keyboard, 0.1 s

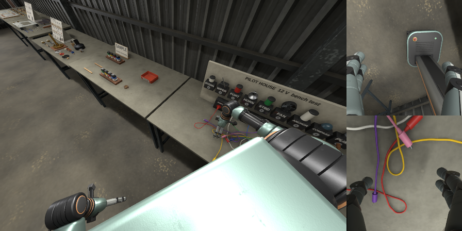R 317 722 416, 0 100 0, -37 0 -93, 110, tips 0 -64 146, 12 63 147, -12 63 147. L -302 667 -19, 1 100 0, 93 -1 36, 126, tips 0 75 145, 12 -74 147, -12 -74 147. Base. Head -26 53. Camera 799, 0 80 60, 100 0 0

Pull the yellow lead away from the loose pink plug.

R> x15 thumb 0 3 0 index 0 -5 0 middle 0 -6 0
